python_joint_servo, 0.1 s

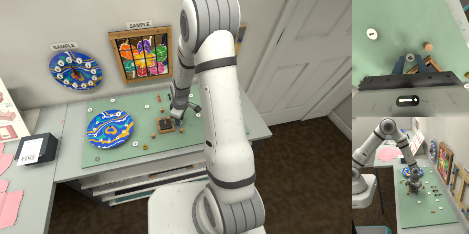R joints -8 38 121 -1 21 -49, 500 62 35, 0 0 -100, -85 53 0, 34. Torso joints 525. Base. Head -7 53. Camera -3 142 747, 59 -7 -80, -12 -99 0
arm.servo_j([-0.143, 0.655, 2.113, -0.010, 0.373, -0.858])
arm.gripper.move(0.034)
torso.move(0.525)
base.move(0.000, 0.000, 0.000)
head.move(-0.118, 0.930)

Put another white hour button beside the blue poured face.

arm.servo_j([-0.143, 0.674, 2.112, -0.011, 0.353, -0.857])
head.move(-0.117, 0.929)
